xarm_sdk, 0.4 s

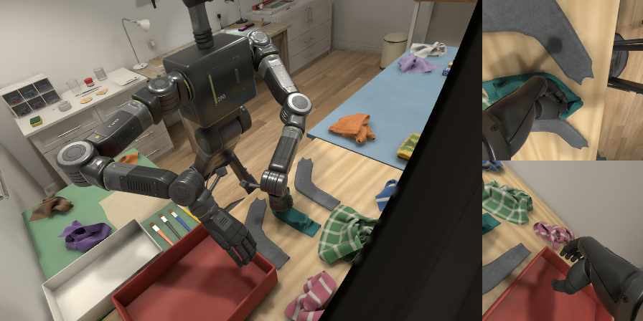R 462 -361 971, 0 0 -100, 98 17 0, 55, tips 15 12 124, 21 82 125, 4 82 125, -12 83 121, -28 85 110. L 328 -62 835, -49 73 -47, -26 39 88, 0, tips 15 -51 122, 21 -59 124, 4 -53 124, -13 -53 122, -27 -55 109. Base. Camera 843 -561 1619, -63 44 -64, 68 72 -17
right.set_servo_cartesian([461.6, -360.9, 971.5, 179.9, 0.0, 100.0])
right.set_gripper_position(491)
right.move_thumb(14.5, 11.7, 124.1)
right.move_index(21.0, 82.1, 125.2)
right.move_middle(3.9, 82.2, 125.1)
right.move_ring(-12.4, 82.7, 121.5)
right.move_little(-27.6, 85.0, 109.6)
left.set_servo_cartesian([328.4, -62.3, 834.7, 117.8, 0.0, -146.1])
left.set_gripper_position(0)
left.move_thumb(14.6, -50.7, 121.7)
left.move_index(21.0, -58.9, 124.5)
left.move_middle(3.6, -53.3, 124.4)
left.move_ring(-12.6, -53.3, 122.0)
left.move_little(-27.1, -55.0, 108.8)
base.move(0.0, 0.0, 0.0)

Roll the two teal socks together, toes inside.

right.set_servo_cartesian([461.6, -360.9, 971.4, 179.8, 0.0, 100.0])
right.set_gripper_position(489)
right.move_thumb(14.6, 11.5, 124.0)
right.move_index(21.0, 82.2, 125.2)
right.move_middle(3.9, 82.4, 125.1)
right.move_ring(-12.4, 82.4, 121.5)
right.move_little(-27.5, 85.0, 109.6)
left.set_servo_cartesian([336.6, -73.8, 835.5, 123.9, -0.1, -146.2])
left.move_thumb(16.0, -57.0, 118.9)
left.move_index(20.6, -53.8, 123.1)
left.move_middle(3.7, -52.4, 124.0)
left.move_ring(-12.6, -53.4, 122.0)
left.move_little(-27.1, -55.1, 108.8)
base.move(0.2, -0.1, 0.0)
